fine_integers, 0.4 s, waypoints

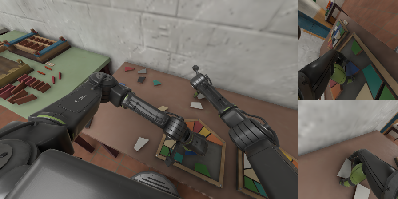R 666 -142 16, 23 9 -97, 39 -92 0, 51, tips 15 2 125, 15 91 126, 7 43 74, -10 40 66, -22 39 60. L 311 -111 28, 24 -3 -97, 10 99 0, 28, tips 15 -17 124, 15 -75 125, 6 -45 63, -10 -43 56, -22 -41 51. Base. Camera 96 23 605, 58 19 -79, 31 -95 0
66613,-14161,1572,-30093,-6200,-3752,5059,1467,168,12454,1484,9136,12573,669,4318,7439,-1012,4027,6598,-2171,3893,5977,31102,-11118,2845,1479,28940,-192,2794,1504,-1724,12435,1509,-7518,12520,648,-4518,6290,-1006,-4332,5590,-2169,-4137,5120,0,0,0

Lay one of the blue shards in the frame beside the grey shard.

66528,-14130,1622,-30092,-6200,-3750,4393,1468,728,12455,1486,8709,12572,667,4319,7451,-1016,4039,6547,-2104,3898,5905,31094,-11128,2854,1481,28939,-186,3133,1493,-1375,12438,1512,-7850,12527,651,-4451,6278,-1019,-4362,5561,-2131,-4135,5125,14,-5,-2
